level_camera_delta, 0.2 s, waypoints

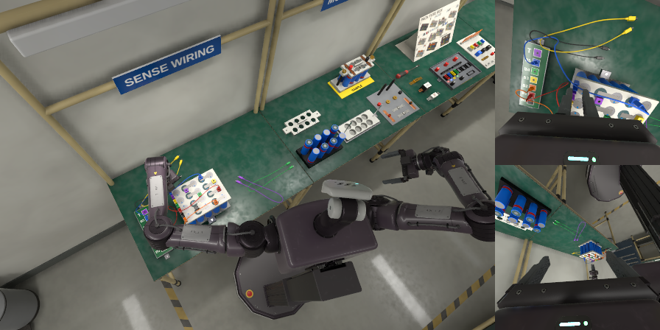R 664 1114 518, -66 74 9, -13 0 -99, 110. L -284 1345 488, -1 100 3, 71 -1 70, 18. Base. Camera 1560, 6 91 42, 100 -7 0

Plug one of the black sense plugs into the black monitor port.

R500500501 L499501499497517499500
